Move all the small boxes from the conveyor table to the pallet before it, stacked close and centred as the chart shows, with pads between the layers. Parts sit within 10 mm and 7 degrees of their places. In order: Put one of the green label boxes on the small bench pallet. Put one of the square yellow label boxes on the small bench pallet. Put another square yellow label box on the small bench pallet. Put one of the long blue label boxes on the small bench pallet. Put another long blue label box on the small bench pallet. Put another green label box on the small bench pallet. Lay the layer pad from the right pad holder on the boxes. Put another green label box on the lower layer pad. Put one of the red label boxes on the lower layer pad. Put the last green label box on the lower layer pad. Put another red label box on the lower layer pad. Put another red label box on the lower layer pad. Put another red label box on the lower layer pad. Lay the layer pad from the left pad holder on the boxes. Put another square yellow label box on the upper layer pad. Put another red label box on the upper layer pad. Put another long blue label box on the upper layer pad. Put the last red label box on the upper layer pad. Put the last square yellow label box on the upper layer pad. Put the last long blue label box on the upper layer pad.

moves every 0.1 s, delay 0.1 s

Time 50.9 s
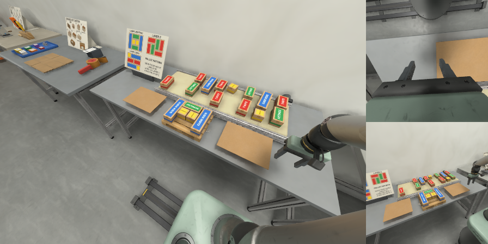C551 R605625301500600501414499552064e552518245

B499479500
B499488500
hold
hold
hold
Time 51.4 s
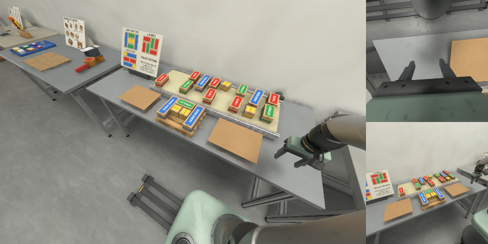C551 R605625301500600501414499552064e550518246

hold
hold
R499499513501500499500
R499498527502500499500
R498497541503500498500
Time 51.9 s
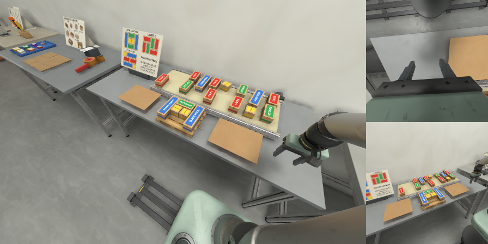C551 R605624307501600502414499552064e550519250

R497496550505500497504
R497495555505500497500
R497495555505500497500
R497495556505499497500
R497495555506499497500
